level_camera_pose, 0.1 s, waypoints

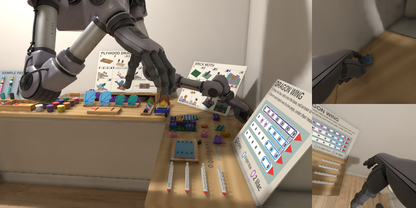R -19 107 593, 0 100 0, 88 0 -48, 96, tips 15 -12 123, 26 105 124, 5 106 125, -16 106 122, -40 102 103. L 395 400 1152, 1 100 0, -99 1 15, 0, tips 32 -78 94, 26 -110 121, 5 -40 64, -11 -37 58, -27 -36 54. Base. Camera 414, 0 25 97, 100 1 0
R495527398500600500588500452096t500500500i500500500m500500500r500500500l500500500 L599600538501600500401501515000t500500500i500500500m500500500r500500500l500500500 B500500500

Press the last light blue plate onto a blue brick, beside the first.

R495526398500600500587500451096 L598598538499600500401499514000t501499500i500502501r500500501
